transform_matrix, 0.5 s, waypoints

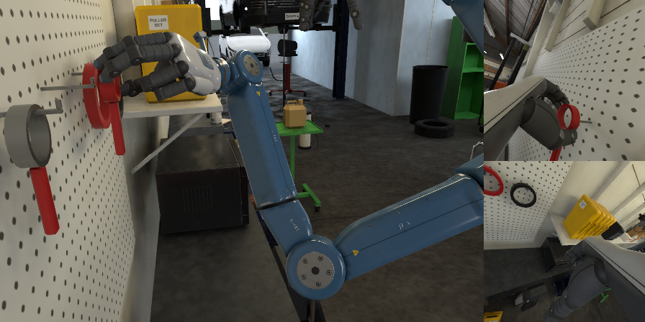R 599 59 835, 0 0 -100, 100 0 0, 136, tips 21 -15 175, 30 148 177, 6 149 178, -18 150 173, -40 147 146. L 709 711 762, 54 79 -27, 58 -59 -56, 61, tips 22 -24 177, 34 -106 178, 9 -106 178, -15 -61 80, -31 -59 72. Camera 135 1117 851, 56 -75 -35, -81 -59 -3
right matrix: 0.000 1.000 0.000 0.599 1.000 0.000 0.000 0.059 0.000 0.000 -1.000 0.835; gripper: 0.136; thumb: 0.021 -0.015 0.175; index: 0.030 0.148 0.177; middle: 0.006 0.149 0.178; ring: -0.018 0.150 0.173; little: -0.040 0.147 0.146
left matrix: 0.604 0.583 0.543 0.709 -0.146 -0.589 0.794 0.711 0.783 -0.559 -0.271 0.762; gripper: 0.061; thumb: 0.022 -0.024 0.177; index: 0.034 -0.106 0.178; middle: 0.009 -0.106 0.178; ring: -0.015 -0.061 0.080; little: -0.031 -0.059 0.072

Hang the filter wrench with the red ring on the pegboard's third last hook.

right matrix: 0.000 1.000 0.000 0.601 1.000 0.000 0.000 0.060 0.000 0.000 -1.000 0.834
left matrix: 0.596 0.588 0.546 0.752 -0.143 -0.592 0.793 0.753 0.790 -0.551 -0.269 0.758; gripper: 0.046; thumb: 0.026 -0.064 0.167; index: 0.032 -0.085 0.174; middle: 0.008 -0.088 0.172; ring: -0.015 -0.061 0.079; little: -0.031 -0.059 0.073
